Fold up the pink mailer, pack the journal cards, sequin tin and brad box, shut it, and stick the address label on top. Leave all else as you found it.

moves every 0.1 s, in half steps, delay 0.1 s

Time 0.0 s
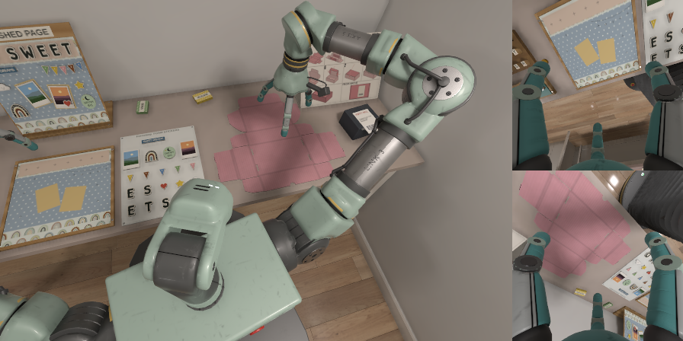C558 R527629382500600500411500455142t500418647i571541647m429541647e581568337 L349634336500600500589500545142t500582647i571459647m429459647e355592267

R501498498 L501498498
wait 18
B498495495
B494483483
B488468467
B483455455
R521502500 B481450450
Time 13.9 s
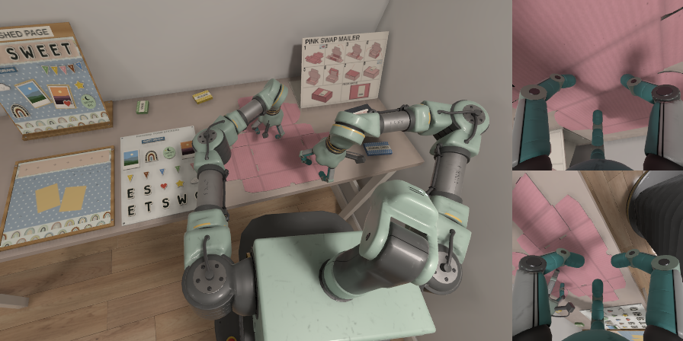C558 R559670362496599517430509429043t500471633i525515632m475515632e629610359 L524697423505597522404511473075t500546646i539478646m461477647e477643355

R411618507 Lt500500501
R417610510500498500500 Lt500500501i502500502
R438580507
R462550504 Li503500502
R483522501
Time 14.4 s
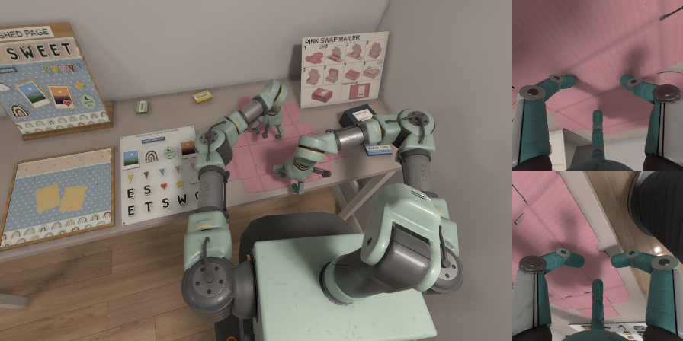C558 R541695363496599517431509428043t500471633i525515632m475515632e611626366 L524697423505597522404511474075t500546646i539477645m461477647e478643355

Lt500501502
Li503500503
Li504500503
R499498502
hold
R499506502 Li505500503
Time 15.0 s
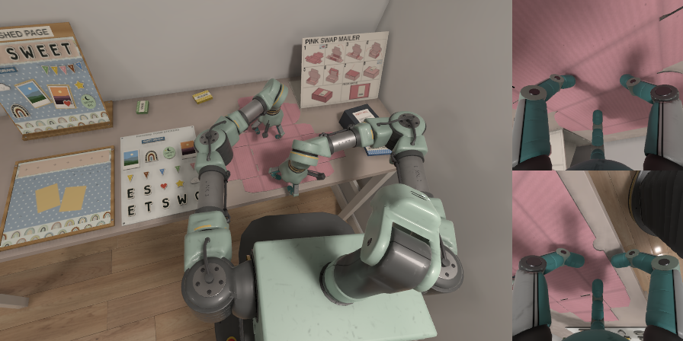C558 R539698363496598517431509428043t500471633i525515632m475515632e609629367 L524697423505598522404511473075t500546647i538477646m461477647e478643355

R499520502 L500532497
R497528503
R496524507 L498532499i506500502
R495514512
R495506517
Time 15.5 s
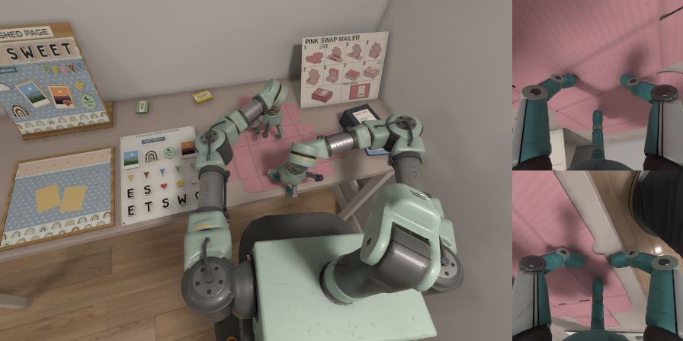C558 R538702364496598517431509428043t500471633i525515632m475515632e608631367 L524697423505598521404511473075t500546647i538477647m461477647e478643355

R495502517 Li507499502
R497500516i500500501e499492502
R496496510
R499490507i499499501
R498482506 Lt500501500i508499502
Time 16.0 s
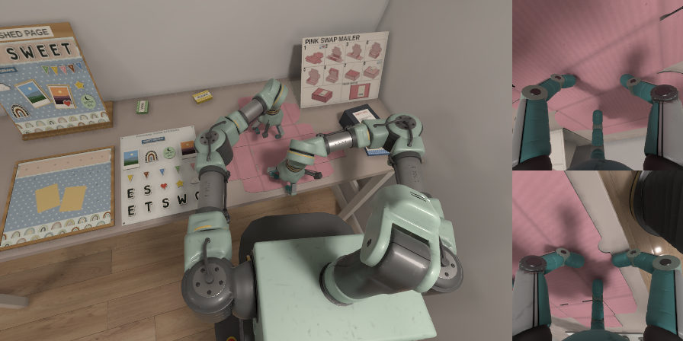C558 R538702366496599517431509428044t500471633i527516633m475515632e608630367 L524697423505598522404511473075t500546647i539477647m461477647e478643355

R498472506i497498500
R498454506
R496436510i495497498 Li508498502
R499444507504500501500
R501480498510500504500i494496497 Li509498502
